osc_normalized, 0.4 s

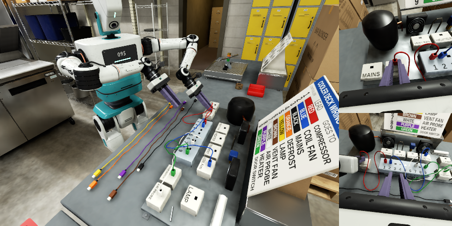R 478 79 173, 69 20 -69, 27 -96 0, 23. L 542 296 80, 67 21 -71, 29 -96 0, 15. Base. Camera 971 -449 599, -60 58 -55, 71 71 -3

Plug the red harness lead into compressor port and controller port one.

[0.000, 0.000, 0.000, 0.000, 0.000, 0.000, 0.65, 0.006, 0.002, -0.044, 0.000, 0.000, 0.000, 1.00, 0.000, 0.000, 0.000]
